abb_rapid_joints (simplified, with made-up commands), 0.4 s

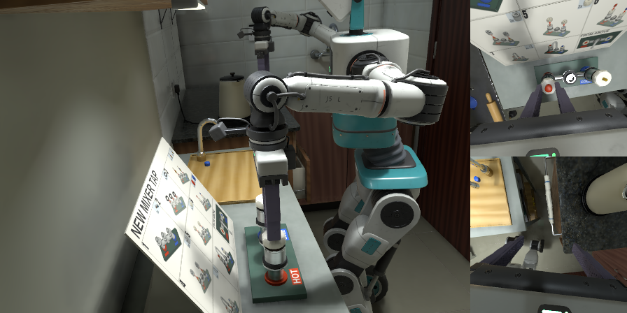R joints 120 53 -97 109 -67 100 -123, 400 -241 1070, 0 0 -100, 0 -100 0, 128. L joints 81 102 -71 78 90 -101 -10, 272 681 977, 0 -1 -100, 23 -97 1, 33. Torso joints 343. Base. Camera 188 1274 1367, 22 -90 -37, -98 -20 -9
T_ROB_R: MoveAbsJ [120.3,53.2,-96.9,109.4,-67.1,100.4,-122.8], v10, fine, tool0;
T_ROB_R: g_MoveTo 128.0;
T_ROB_L: MoveAbsJ [81.3,101.5,-70.9,78.0,90.0,-100.7,-9.8], v10, fine, tool0;
T_ROB_L: g_MoveTo 33.4;
Set_torso [343.1];
Set_base [0.0,0.0,0.0];

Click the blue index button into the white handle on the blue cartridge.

T_ROB_R: MoveAbsJ [120.2,53.1,-96.9,109.3,-67.1,100.3,-122.8], v10, fine, tool0;
T_ROB_L: MoveAbsJ [82.0,100.2,-67.5,81.0,89.4,-104.3,-2.7], v80, fine, tool0;
Set_base [-0.2,0.0,0.0];
